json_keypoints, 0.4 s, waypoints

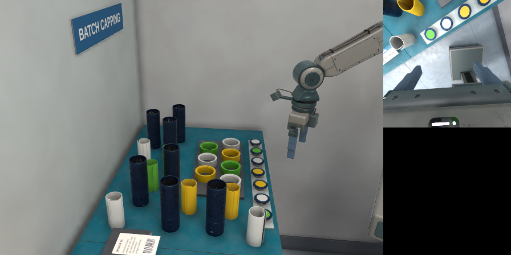R 415 227 258, 0 0 -100, 0 -100 0, 110. Base. Camera 206 1178 756, 47 -77 -43, -85 -53 0
{"arm": {"points": [415.3, 226.5, 378.0, 415.2, 291.6, 258.0, 415.2, 161.6, 257.9]}, "base": [0.0, 0.0, 0.000]}

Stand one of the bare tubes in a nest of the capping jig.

{"arm": {"points": [414.8, 227.7, 377.9, 414.8, 292.7, 257.9, 414.8, 162.7, 257.9]}, "base": [9.7, -0.1, -0.004]}
